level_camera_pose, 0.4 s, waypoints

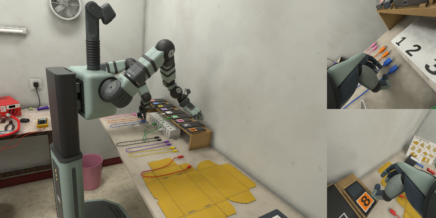R 231 447 1131, 37 87 32, 66 0 -75, 14, tips 14 21 90, 15 58 92, 5 37 62, -8 34 55. L -104 625 1478, 14 99 9, 54 0 -84, 11, tips 15 -23 90, 14 -56 91, 6 -36 62, -8 -34 55. Base. Camera 647, 3 33 94, 100 -8 0
R558612533537587532566500425014t500500500i500500500m500500500r500500500 L474656619514599509554500416011t500500500i500500500m500500500r500500500 B500500500

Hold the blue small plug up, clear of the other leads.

R558612533538587531565499424014m499500500 L474657620514599509554500416011
